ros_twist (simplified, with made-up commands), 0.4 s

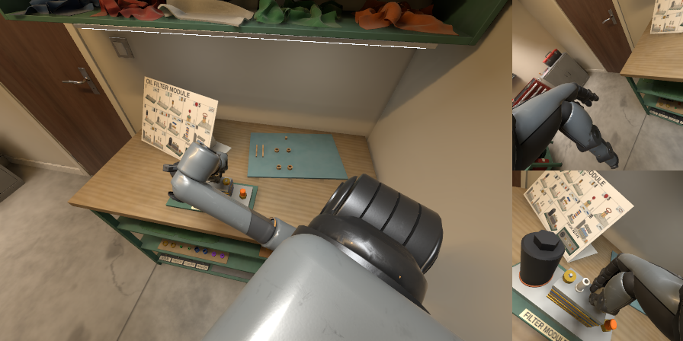R 484 -279 127, 5 -2 -100, 59 -81 4, 3, tips 17 35 123, 24 52 124, 6 57 124, -14 43 57. L 541 273 254, 0 0 -100, -100 0 0, 96, tips 17 13 122, 29 -106 123, 6 -107 125, -18 -107 121. Base. Head -48 48. Camera 102 -58 624, 45 -50 -74, -74 -67 0

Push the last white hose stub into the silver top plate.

right_twist: {linear: {x: -0.001, y: 0.001, z: 0.034}, angular: {x: 0.00, y: 0.00, z: 0.00}}
right_gripper: {position: 0.000}
right_thumb: {thumb_x: 0.000, thumb_y: -0.011, thumb_z: 0.005}
right_index: {index_x: 0.000, index_y: 0.003, index_z: 0.002}
right_middle: {middle_x: 0.000, middle_y: 0.000, middle_z: 0.000}
right_ring: {ring_x: 0.000, ring_y: 0.000, ring_z: 0.000}
left_twist: {linear: {x: 0.000, y: 0.000, z: 0.000}, angular: {x: 0.00, y: 0.00, z: 0.00}}
left_gripper: {position: 0.096}
left_thumb: {thumb_x: 0.000, thumb_y: 0.000, thumb_z: 0.000}
left_index: {index_x: 0.000, index_y: 0.000, index_z: 0.000}
left_middle: {middle_x: 0.000, middle_y: 0.000, middle_z: 0.000}
left_ring: {ring_x: 0.000, ring_y: 0.000, ring_z: 0.000}
cmd_vel: {linear: {x: 0.000, y: 0.000}, angular: {z: 0.000}}
head: {pan: 0.00, tilt: 0.00}
